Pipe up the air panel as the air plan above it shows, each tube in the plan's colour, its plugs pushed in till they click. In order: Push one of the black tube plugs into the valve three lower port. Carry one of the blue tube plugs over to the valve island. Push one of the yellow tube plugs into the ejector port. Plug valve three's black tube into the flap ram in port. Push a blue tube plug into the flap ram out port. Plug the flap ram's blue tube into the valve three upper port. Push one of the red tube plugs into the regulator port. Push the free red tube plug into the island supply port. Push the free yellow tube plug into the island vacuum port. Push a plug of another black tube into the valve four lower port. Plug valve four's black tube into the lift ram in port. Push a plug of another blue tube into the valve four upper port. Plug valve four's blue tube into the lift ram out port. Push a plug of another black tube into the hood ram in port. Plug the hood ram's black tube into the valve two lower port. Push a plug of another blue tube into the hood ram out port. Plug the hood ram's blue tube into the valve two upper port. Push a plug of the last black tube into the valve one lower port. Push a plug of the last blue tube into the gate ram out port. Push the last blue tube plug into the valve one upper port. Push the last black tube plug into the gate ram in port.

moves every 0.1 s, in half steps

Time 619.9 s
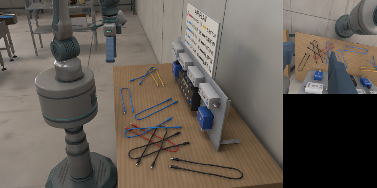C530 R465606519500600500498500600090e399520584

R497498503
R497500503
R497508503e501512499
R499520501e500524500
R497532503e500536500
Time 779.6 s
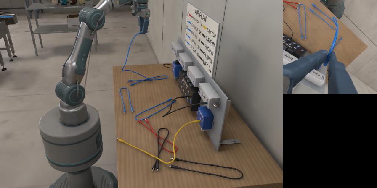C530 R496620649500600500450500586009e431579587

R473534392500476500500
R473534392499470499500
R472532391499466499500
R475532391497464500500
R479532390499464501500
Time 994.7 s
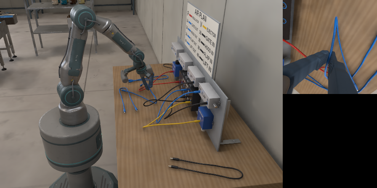C530 R506697611528595516407531480005e425572568

hold
hold
hold
R500512500
R501526501500498500500
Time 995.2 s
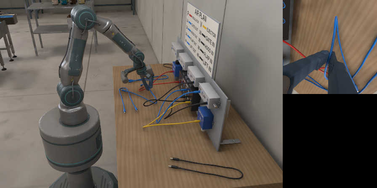C530 R506699611528595516407531480005e425572568

R503536503500494500500
R504536504501490499500
R504538504
R504538502
R503530503
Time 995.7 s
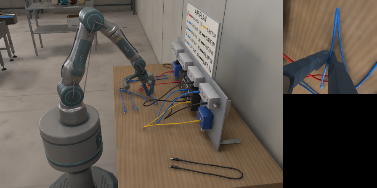C530 R508709612527595518408531475005e434576572

R501522501
hold
hold
hold
R499498499
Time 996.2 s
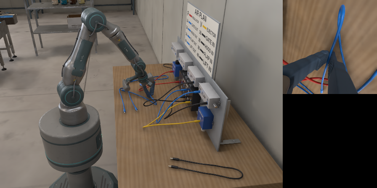C530 R508711613527594518408531475005e436577574

hold
hold
hold
hold
R497498506500498500500
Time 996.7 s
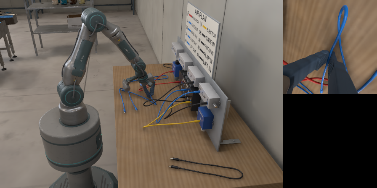C530 R508712613527595518408531475005e436577574

R497498511
R496498514
R495496512500500500523
R495496507
hold
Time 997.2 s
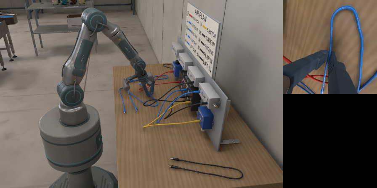C530 R507712616527595518408531475015e436577575

hold
R499498499
hold
hold
R499496499
R499492499
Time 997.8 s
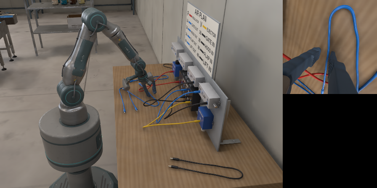C530 R507712616527595518408531475028e436577575

R493478495
R486464496
R474450507497500500500
R468446524493500501500
R465460545487500501500
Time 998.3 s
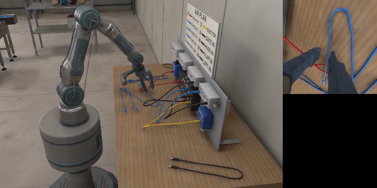C530 R503702618527595516408530474028e428574572

R466482561484500501500
R468496569484498501500
R468498572484498501500
R467500570486500502500
R467502568487500501500
